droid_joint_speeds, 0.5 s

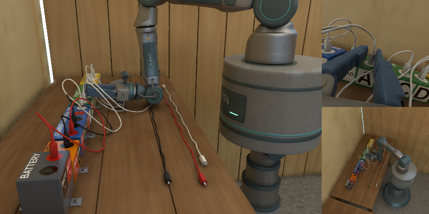R joints 39 77 108 146 102 -2, 596 -288 869, 98 -10 14, -10 -100 -1, 20. Torso joints 229. Base. Camera 670 762 1160, -31 -89 -34, -95 33 0

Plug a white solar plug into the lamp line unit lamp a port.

[0.60, -0.43, 0.39, -0.97, -0.58, -0.45, 0.81, 0.000, 0.000, 0.000, 0.000]
